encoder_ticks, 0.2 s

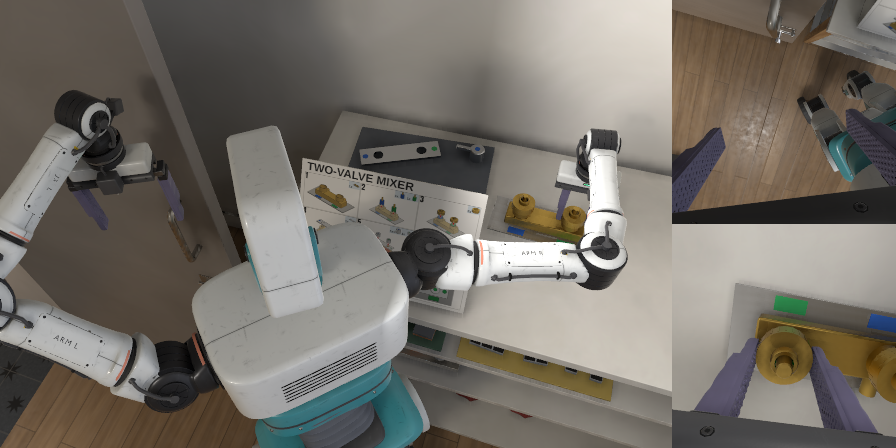R joints 102 119 -102 82 -96 88 9, 148 -720 66, 0 -1 -100, 72 70 0, 53. L joints 157 38 -113 96 -38 106 -144, 330 189 444, 0 0 -100, -34 -94 0, 128. Torso joints 395. Base. Camera -458 91 1337, 55 -19 -81, -43 -90 -8
3208,3404,893,2975,958,3044,2146,53,3832,2478,763,3142,1621,3257,404,128,395,0,0,2048

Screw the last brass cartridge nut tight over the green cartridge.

3231,3412,885,2979,947,3058,2485,43,3832,2482,762,3146,1620,3256,405,128,396,0,0,2048
